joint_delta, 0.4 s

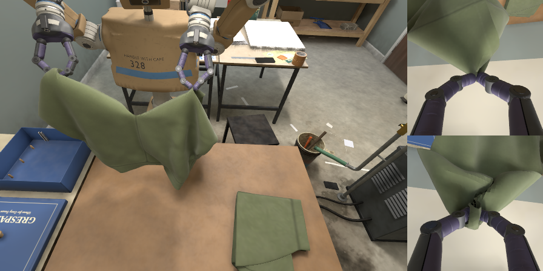R joints 152 23 -104 98 -70 12 68, 485 -139 1324, 75 17 -64, -22 97 0, 0, tips 0 -10 145, 0 6 142. L joints 155 28 -110 103 -71 12 71, 485 207 1311, 75 -7 -66, 9 100 -1, 0, tips 0 10 143, 0 -6 143. Torso joints 514. Base. Camera 936 232 1630, -66 2 -75, -2 100 4

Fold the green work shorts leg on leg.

R512486500470487513492500t500524487i500473483 L520504502462493518452501t500479489i500528483 B500500500
